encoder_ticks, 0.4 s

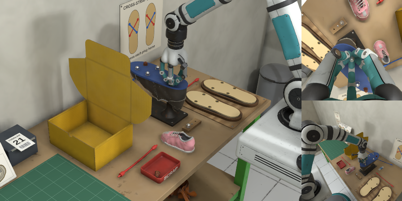R joints 2 25 106 0 50 -4, 577 -15 1007, 0 0 -100, 100 5 0, 10, tips 0 -13 146, 13 -5 146, 7 11 146, -8 10 146, -12 -4 146. Torso joints 722. Base. Camera -311 1224 1906, 52 -65 -55, -77 -64 3
2067,2332,3249,2047,2613,2000,10,0,-13,146,13,-5,146,7,11,146,-8,10,146,-12,-4,146,722,0,0,2048

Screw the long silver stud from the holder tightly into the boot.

2067,2330,3250,2048,2613,2551,0,0,-2,140,-4,2,135,-3,-4,135,2,-2,136,5,1,136,722,0,0,2048
